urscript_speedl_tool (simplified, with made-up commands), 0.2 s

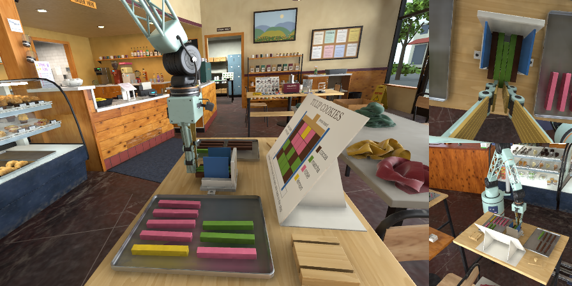R -94 310 658, 0 100 0, -15 0 -99, 12. Base. Camera 367, -2 33 94, 100 5 0

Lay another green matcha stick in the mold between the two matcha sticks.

speedl(in_tool([0.000, 0.001, 0.004, 0.00, 0.00, 0.00]), a=5)
rq_move(216)
set_base([0.000, 0.000, 0.00])
